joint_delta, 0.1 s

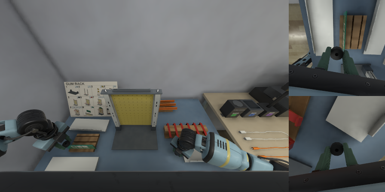R joints 40 44 -66 113 43 -84 106, 314 -206 39, 0 0 -100, -70 -72 0, 31. L joints 58 84 -67 127 -108 76 -59, 309 400 197, 2 2 -100, 97 -23 1, 29. Torso joints 499. Base. Head 0 43. Camera 121 0 708, 73 0 -69, 0 -100 0

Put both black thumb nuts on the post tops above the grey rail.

R521508504564509464527469 L540496543504597531531471 B500500500
